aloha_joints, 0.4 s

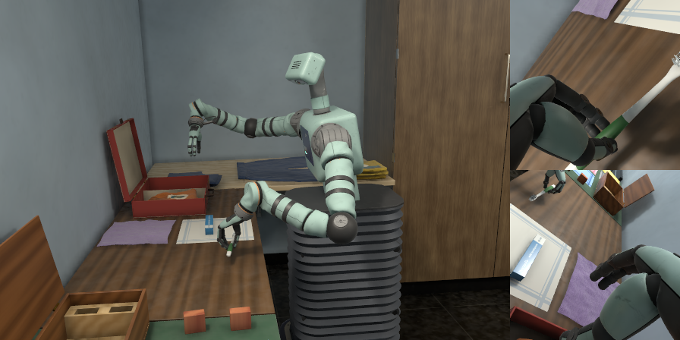R joints 67 61 -30 88 134 -99 -7, 547 -216 264, 1 6 -100, 25 97 6, 61, tips 13 2 104, 18 76 105, 3 76 105. L joints 7 49 -8 131 60 -90 57, 417 282 47, -1 0 -100, -99 14 1, 9, tips 13 -26 105, 17 -47 105, 3 -48 105. Torso joints 206. Base. Camera 394 1691 625, -5 -97 -23, -100 6 -3
[0.128, 0.860, -0.148, 2.279, 1.041, -1.576, 0.988, 0.12, 0.013, -0.026, 0.105, 0.017, -0.047, 0.105, 0.003, -0.048, 0.105, 1.172, 1.069, -0.516, 1.534, 2.345, -1.732, -0.127, 0.75, 0.013, 0.002, 0.104, 0.018, 0.076, 0.105, 0.003, 0.076, 0.105, 0.206, 0.000, 0.000, 0.000]

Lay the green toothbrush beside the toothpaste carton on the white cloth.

[0.338, 0.807, -0.255, 2.177, 1.102, -1.754, 1.135, 0.00, 0.014, -0.037, 0.101, 0.017, -0.040, 0.103, 0.003, -0.042, 0.103, 1.171, 1.069, -0.516, 1.535, 2.346, -1.732, -0.128, 0.75, 0.013, 0.003, 0.104, 0.018, 0.075, 0.105, 0.003, 0.076, 0.105, 0.206, 0.000, 0.000, 0.000]
